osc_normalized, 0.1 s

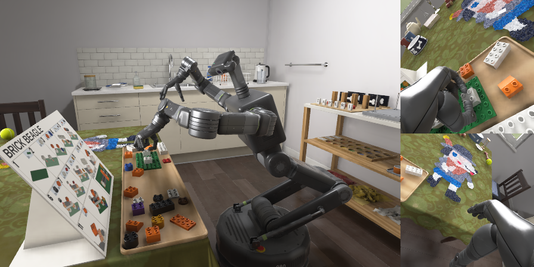R 473 -244 205, 0 0 -100, 100 0 0, 96, tips 15 -12 123, 21 106 124, 4 106 125, -13 107 122, -28 104 102. L 609 113 25, 1 0 -100, -99 -13 -1, 8, tips 17 -31 106, 18 -62 107, 6 -45 63, -10 -42 56, -22 -42 51. Base. Camera 508 1195 403, -13 -95 -27, -99 14 -2

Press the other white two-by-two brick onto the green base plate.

[0.002, -0.001, -0.001, 0.000, 0.000, 0.000, -1.00, 0.000, 0.000, 0.000, 0.000, 0.000, 0.000, 0.000, 0.000, 0.000, 0.000, 0.000, 0.000, 0.000, 0.000, 0.000, 0.002, 0.000, 0.006, 0.000, 0.000, 0.000, 1.00, 0.000, 0.000, 0.000, 0.000, 0.000, 0.000, 0.000, 0.000, 0.000, 0.000, 0.000, 0.000, 0.000, 0.000, 0.000, 0.000, 0.000, 0.000]
